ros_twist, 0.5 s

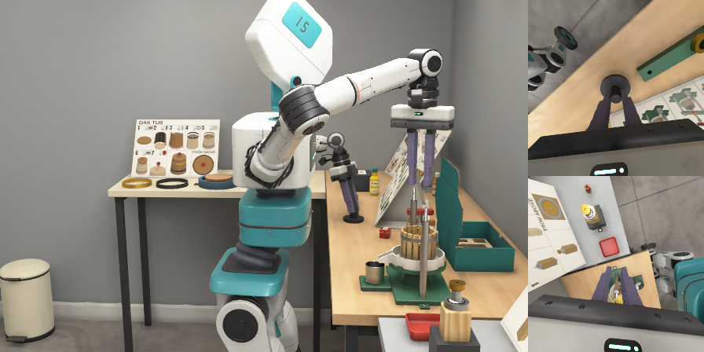R 410 -330 353, 0 -1 -100, -93 37 -1, 22. L 256 511 46, 27 -13 -95, 44 90 0, 25. Base. Camera 277 -1752 679, -15 96 -22, 99 15 -1

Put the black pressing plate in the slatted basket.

right_twist: {linear: {x: 0.000, y: 0.000, z: 0.000}, angular: {x: 0.00, y: 0.00, z: 0.00}}
right_gripper: {position: 0.022}
left_twist: {linear: {x: 0.037, y: -0.065, z: 0.119}, angular: {x: 0.00, y: 0.00, z: 0.00}}
left_gripper: {position: 0.000}
cmd_vel: {linear: {x: 0.000, y: 0.000}, angular: {z: 0.000}}
